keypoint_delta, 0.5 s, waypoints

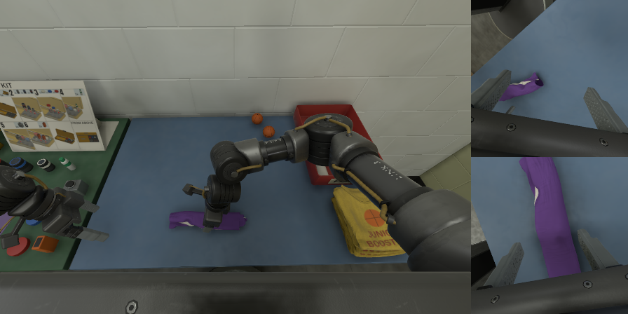R -90 635 213, -29 96 -1, 5 2 100, 78. L -376 528 162, 34 94 1, -64 22 73, 105. Base. Head 0 54. Camera 1509, 0 81 58, 100 0 0

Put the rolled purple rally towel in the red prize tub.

R487504500513504501498500501 L501493496496500502493505498 B500500500 E500500
